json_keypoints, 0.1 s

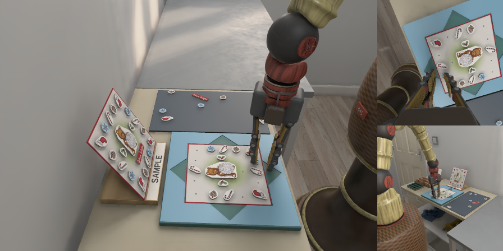R 520 241 38, 1 1 -100, 97 -24 1, 26. Camera 655 710 495, 6 -78 -63, -100 -8 0
{"arm": {"points": [519.4, 240.0, 158.2, 498.1, 246.5, 38.0, 542.6, 235.5, 38.3]}}

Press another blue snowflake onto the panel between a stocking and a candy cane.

{"arm": {"points": [521.5, 238.5, 169.0, 495.5, 246.0, 49.2, 546.1, 233.5, 48.8]}}
